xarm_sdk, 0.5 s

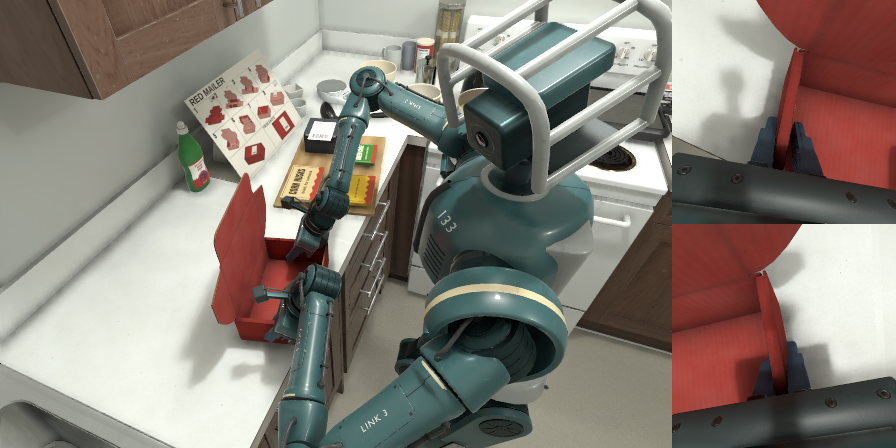R 463 -97 26, 53 7 -85, 11 -99 -1, 9. L 432 132 38, 54 5 -84, 11 -99 1, 18. Base. Camera 170 554 788, 19 -70 -69, -97 -23 -3
right.set_servo_cartesian([463.5, -96.8, 25.8, -179.4, -32.2, 6.0])
right.set_gripper_position(69)
left.set_servo_cartesian([431.8, 132.3, 37.6, 179.3, -33.0, 6.4])
left.set_gripper_position(141)
base.move(0.0, 0.0, 0.0)

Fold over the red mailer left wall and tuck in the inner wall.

right.set_servo_cartesian([463.4, -98.9, 19.7, -179.8, -32.9, 6.2])
right.set_gripper_position(0)
left.set_servo_cartesian([432.7, 134.2, 38.4, 179.9, -32.9, 6.3])
left.set_gripper_position(52)
